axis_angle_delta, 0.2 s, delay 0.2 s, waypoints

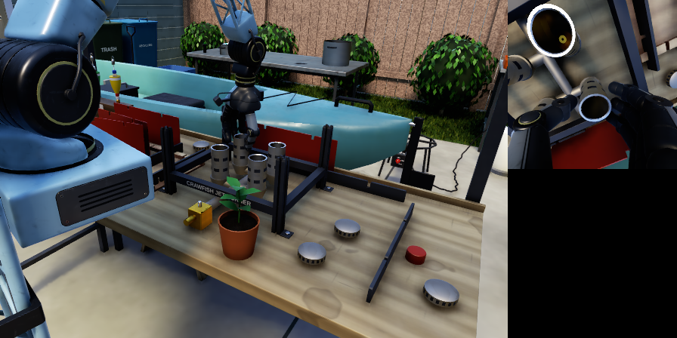R 655 174 141, 3 8 -100, 25 96 8, 59, tips 0 -39 176, 30 36 178, 0 43 179, -30 36 178. Base. Camera -96 -614 544, 65 63 -42, 71 -71 3

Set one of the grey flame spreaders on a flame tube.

position: 0.1 0.4 3.4; gripper: 6.4; thumb: 0.0 -0.6 0.0; index: 0.0 0.6 0.0; middle: 0.0 -0.1 0.0; ring: 0.0 0.6 0.0
base: 0.0 0.0 0.0
